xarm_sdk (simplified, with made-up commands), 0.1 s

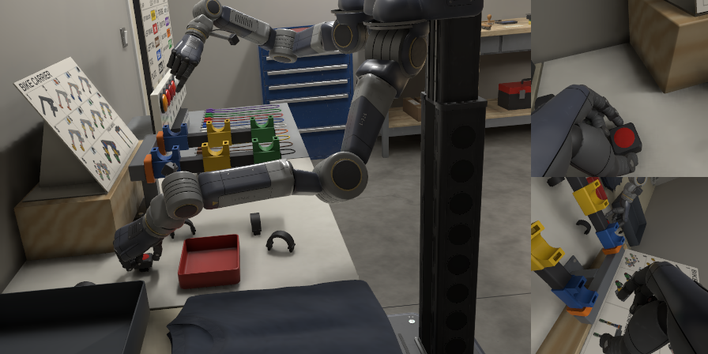R 580 -190 295, 50 -1 -87, 1 100 -1, 33, tips 15 14 124, 15 79 125, 6 44 74, -10 40 66, -22 39 60. L 648 314 31, 2 -50 -87, -100 -4 0, 24, tips 15 -19 124, 15 -73 126, 7 -44 74, -10 -40 66, -21 -39 60. Base. Camera 396 1360 560, -2 -94 -34, -100 5 -8
right.set_servo_cartesian([580.4, -190.3, 295.0, -179.7, 30.1, 179.5])
right.set_gripper_position(288)
right.move_thumb(15.4, 14.0, 124.2)
right.move_index(15.0, 79.3, 125.2)
right.move_middle(6.0, 43.8, 73.9)
right.move_ring(-10.2, 40.0, 65.8)
right.move_little(-21.6, 38.7, 59.9)
left.set_servo_cartesian([648.1, 313.8, 31.2, -180.0, -29.8, -87.7])
left.set_gripper_position(215)
left.move_thumb(15.5, -18.8, 124.5)
left.move_index(15.3, -72.5, 125.7)
left.move_middle(6.6, -43.8, 74.2)
left.move_ring(-9.6, -39.9, 66.4)
left.move_little(-21.3, -38.9, 59.6)
base.move(0.0, 0.0, 0.0)

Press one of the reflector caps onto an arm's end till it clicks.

right.set_servo_cartesian([580.4, -190.3, 295.0, -179.6, 30.1, 179.6])
right.move_thumb(15.5, 13.8, 124.2)
right.move_index(15.0, 79.0, 125.2)
right.move_middle(5.8, 43.4, 73.4)
right.move_ring(-10.2, 39.9, 65.8)
right.move_little(-21.4, 38.7, 59.9)
left.set_servo_cartesian([648.6, 313.3, 28.3, -180.0, -29.8, -87.6])
left.set_gripper_position(159)
left.move_thumb(15.5, -22.8, 124.5)
left.move_index(15.3, -66.5, 125.7)
left.move_middle(6.6, -43.9, 73.6)
left.move_ring(-9.6, -40.0, 66.6)
left.move_little(-21.1, -38.9, 59.6)
base.move(-0.2, 0.0, 0.0)
